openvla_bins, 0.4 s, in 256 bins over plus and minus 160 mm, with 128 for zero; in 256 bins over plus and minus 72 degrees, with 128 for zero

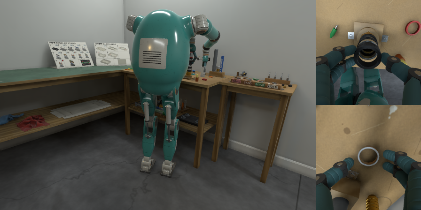R 465 -343 1864, -3 95 32, 15 -31 94, 49, tips 0 -34 145, 12 32 147, -12 33 147. L 272 -369 1587, -3 94 33, 79 23 -57, 38, tips 0 28 145, 12 -27 146, -12 -28 147. Base. Camera 1074, 3 -95 -32

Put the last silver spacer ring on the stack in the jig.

128 140 131 128 128 128 100 128 128 128 128 128 128 128 128 128 127 135 131 128 128 128 48 128 128 128 128 128 128 128 128 128 128 128 128
